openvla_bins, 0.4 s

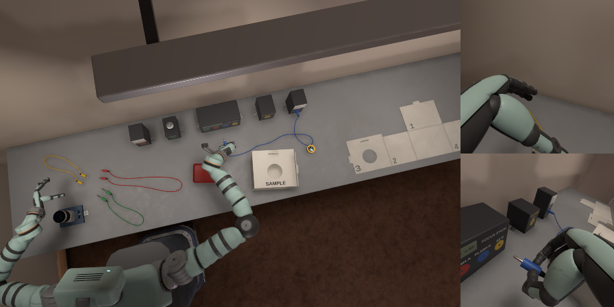R -19 -42 1390, -16 -23 96, 93 -37 7, 2, tips 15 27 90, 16 46 92, 6 38 52. L -773 150 1287, 52 -46 72, 75 65 -13, 81, tips 13 10 103, 18 -89 104, 3 -89 105. Base. Camera 1510, 0 -19 -98

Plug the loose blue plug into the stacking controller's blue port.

136 123 156 109 137 147 0 128 128 128 128 128 128 128 128 128 128 128 128 128 128 128 255 128 128 128 128 128 128 128 128 128 128 128 128
